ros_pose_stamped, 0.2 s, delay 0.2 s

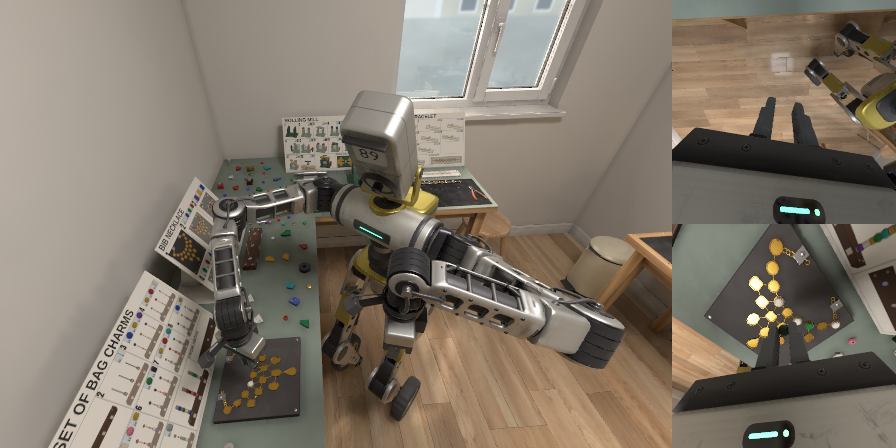R 500 -95 105, 0 0 -100, 25 -97 0, 14. L 341 214 317, 0 -1 -100, -87 -49 1, 24. Base. Camera 653 337 877, -59 -50 -63, -64 77 -1
right_pose: {position: {x: 0.4997, y: -0.0952, z: 0.1049}, orientation: {x: 0.992, y: 0.126, z: 0.001, w: 0.000}}
right_gripper: {position: 0.0143}
left_pose: {position: {x: 0.3406, y: 0.2137, z: 0.3170}, orientation: {x: 0.863, y: -0.506, z: 0.001, w: 0.004}}
left_gripper: {position: 0.0243}
base: {forward: 0.0000, left: 0.0000, turn_left: 0.000}

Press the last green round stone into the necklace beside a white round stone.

right_pose: {position: {x: 0.5048, y: -0.0929, z: 0.1043}, orientation: {x: 0.992, y: 0.126, z: 0.000, w: 0.001}}
right_gripper: {position: 0.0003}
left_pose: {position: {x: 0.3412, y: 0.2140, z: 0.3167}, orientation: {x: 0.863, y: -0.506, z: 0.000, w: 0.004}}
base: {forward: 0.0004, left: 0.0000, turn_left: 0.000}
